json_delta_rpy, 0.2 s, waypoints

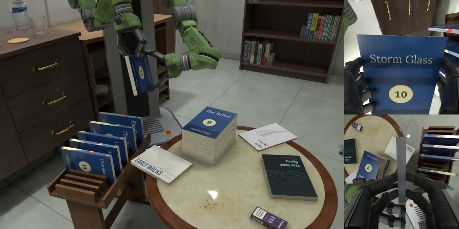R 474 -80 838, 33 8 -94, -43 -87 -23, 7, tips 18 -11 146, 18 12 146, -18 12 146, -18 -12 146. L 445 -42 762, -43 -87 -22, 33 8 -94, 126, tips 18 75 145, 18 -76 144, -18 -77 145, -18 76 145. Base. Camera 1478 -254 1150, -83 26 -49, 31 95 -4

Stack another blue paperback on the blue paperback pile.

{"right": {"position": {"x": -0.2, "y": 0.0, "z": 0.4}, "grip": 0.00, "thumb": {"thumb_x": 0.0, "thumb_y": 22.9, "thumb_z": -12.0}, "index": {"index_x": 0.0, "index_y": -32.8, "index_z": -19.4}, "middle": {"middle_x": 0.0, "middle_y": -33.6, "middle_z": -20.3}, "ring": {"ring_x": 0.0, "ring_y": 32.4, "ring_z": -19.1}}, "left": {"position": {"x": -0.1, "y": 0.2, "z": 0.3}, "thumb": {"thumb_x": 0.0, "thumb_y": -4.0, "thumb_z": 1.5}, "index": {"index_x": 0.0, "index_y": 12.2, "index_z": 4.6}, "middle": {"middle_x": 0.0, "middle_y": 11.7, "middle_z": 3.5}, "ring": {"ring_x": 0.0, "ring_y": -12.4, "ring_z": 4.5}}, "base": {"forward": 0.1, "left": -0.1, "turn_left": 0.0}}
